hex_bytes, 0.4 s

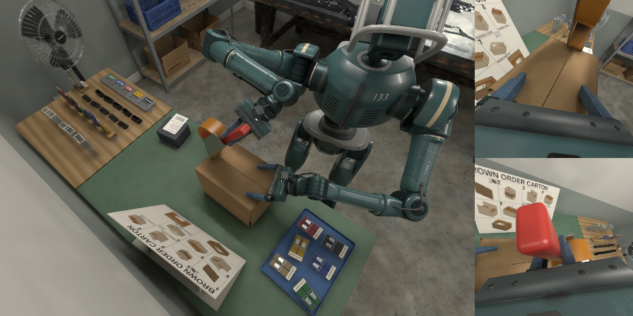R -44 567 419, -77 57 -29, -62 -59 51, 22. L 41 743 364, -85 41 34, 37 0 93, 105. Base. Camera 1830, -3 85 52, 100 3 0

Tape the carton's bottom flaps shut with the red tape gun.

800800800800800800FB9810AE37499497E376C0C4800800800
